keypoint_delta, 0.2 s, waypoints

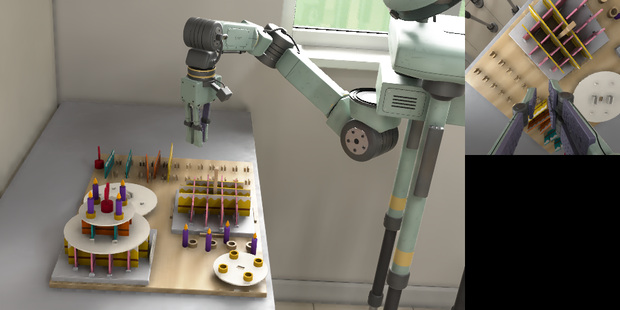R -36 601 1366, 1 100 1, -65 1 -76, 18. Camera 1570, 3 43 90, 100 -7 0

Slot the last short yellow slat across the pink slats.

R486512523503500496495500505
